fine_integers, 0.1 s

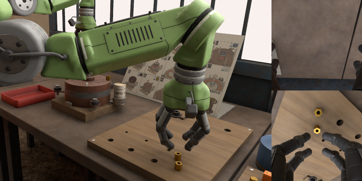R 456 -317 39, 10 14 -98, -81 58 0, 22, tips 19 -19 146, 18 19 146, -18 19 146, -18 -18 146. L 524 358 124, 0 0 -100, -31 95 0, 126, tips 19 86 139, 18 -86 139, -18 -86 139, -18 86 139. Base. Camera 81 -681 307, 54 79 -30, 83 -55 6
45555,-31716,3870,-13622,26525,1192,2199,1852,-1938,14621,1842,1861,14627,-1842,1864,14629,-1842,-1841,14644,52367,35759,12415,-4962,31005,-64,12610,1879,8613,13918,1842,-8615,13908,-1842,-8607,13924,-1842,8606,13897,0,0,0

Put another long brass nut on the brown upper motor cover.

45512,-31781,2015,-13727,26472,1189,2184,1852,-1945,14620,1842,1835,14623,-1842,1871,14625,-1842,-1866,14652,52233,35700,12523,-4965,30996,-54,12610,1879,8671,13892,1842,-8671,13928,-1842,-8544,13965,-1842,8652,13907,0,0,0
